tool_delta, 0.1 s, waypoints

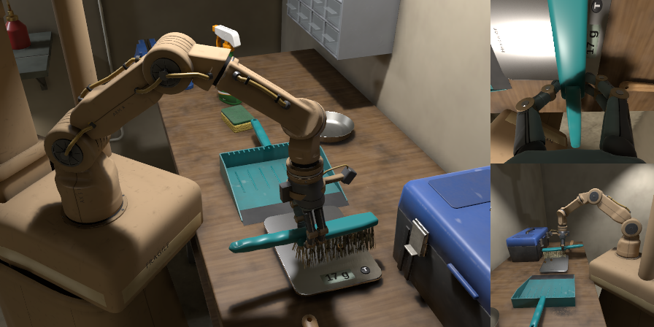R 100 600 665, 7 100 -2, 33 -4 -94, 29, tips 0 -22 121, 10 22 123, -10 22 123. Camera 1582, -1 56 83, 100 2 0

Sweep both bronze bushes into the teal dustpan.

R511505501499500512486t500531483i500472488m500472488
